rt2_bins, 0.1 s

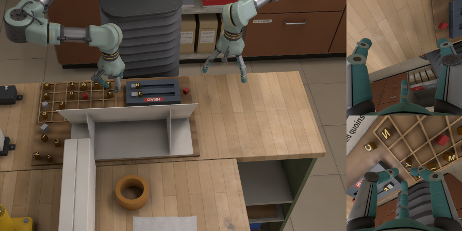R 401 -150 921, 0 0 -100, -96 -29 0, 31, tips 0 -23 147, 20 12 147, -20 12 147. L 443 260 990, 0 0 -100, 0 -100 0, 142, tips 0 82 147, 71 -41 147, -71 -41 147. Base. Camera 1572 -191 2214, -60 14 -78, 19 98 2

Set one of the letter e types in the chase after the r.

0 129 116 128 128 128 159 200 128 128 128 128 128 128 128 128 128 128 128 128 128 128 128 0 128 128 128 128 128 128 128 128 128 128 128 128
